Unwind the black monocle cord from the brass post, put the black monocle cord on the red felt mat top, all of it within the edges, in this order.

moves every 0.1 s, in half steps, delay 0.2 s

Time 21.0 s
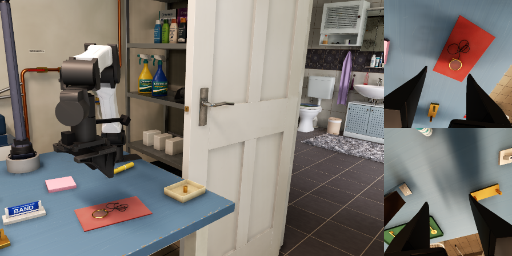C513 R365570389501600500583499555075 L442575436501600495572496431075

hold
hold
hold
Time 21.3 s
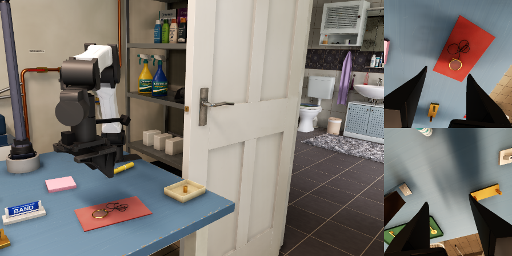C513 R365570389501600500583499555075 L442575436501600495572496431075

done
